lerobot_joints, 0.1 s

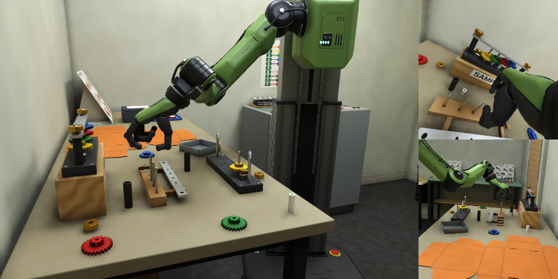R joints 17 43 89 -98 75, 473 -542 99, 0 -9 -100, 8 -99 9, 19, tips 17 23 107, 17 71 108, 6 43 74, -10 40 66. Torso joints 715. Base. Camera 1192 -374 312, -97 -3 -24, -3 100 0
{"j1.pos": 16.7, "j2.pos": 42.6, "j3.pos": 89.2, "j4.pos": -98.5, "j5.pos": 75.0, "grip.pos": 20, "thumb_x.pos": 16.8, "thumb_y.pos": 23.2, "thumb_z.pos": 106.6, "index_x.pos": 16.9, "index_y.pos": 70.8, "index_z.pos": 107.6, "middle_x.pos": 6.2, "middle_y.pos": 43.4, "middle_z.pos": 74.0, "ring_x.pos": -10.0, "ring_y.pos": 40.3, "ring_z.pos": 65.9, "t1.pos": 715.1, "forward.pos": 0.0, "left.pos": 0.0, "turn_left.pos": 0.0}

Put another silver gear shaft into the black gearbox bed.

{"j1.pos": 15.9, "j2.pos": 42.6, "j3.pos": 89.2, "j4.pos": -97.3, "j5.pos": 75.5, "grip.pos": 15, "thumb_x.pos": 16.8, "thumb_y.pos": 27.2, "thumb_z.pos": 106.6, "index_x.pos": 16.9, "index_y.pos": 65.8, "index_z.pos": 107.6, "middle_x.pos": 6.2, "middle_y.pos": 43.2, "middle_z.pos": 73.8, "ring_x.pos": -10.0, "ring_y.pos": 40.3, "ring_z.pos": 66.0, "t1.pos": 715.1, "forward.pos": -0.2, "left.pos": 0.0, "turn_left.pos": 0.0}
